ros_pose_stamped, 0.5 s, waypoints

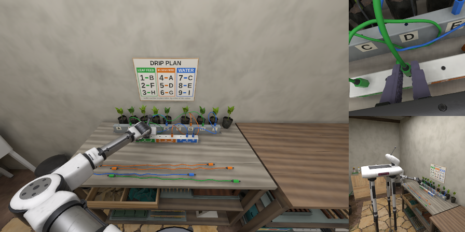R 859 165 887, 70 0 -72, -2 -100 -1, 15. Base. Head 0 34. Camera 258 0 1434, 83 0 -57, 0 -100 0
pose: {position: {x: 0.8591, y: 0.1655, z: 0.8868}, orientation: {x: -0.926, y: 0.010, z: -0.377, w: 0.002}}
gripper: {position: 0.0147}
base: {forward: 0.0000, left: 0.0000, turn_left: 0.000}
head: {pan: 0.001, tilt: 0.601}

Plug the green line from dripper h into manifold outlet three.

pose: {position: {x: 0.8590, y: 0.1671, z: 0.8708}, orientation: {x: -0.924, y: 0.006, z: -0.381, w: -0.006}}
gripper: {position: 0.0002}
base: {forward: 0.0001, left: -0.0002, turn_left: 0.000}
head: {pan: 0.003, tilt: 0.602}
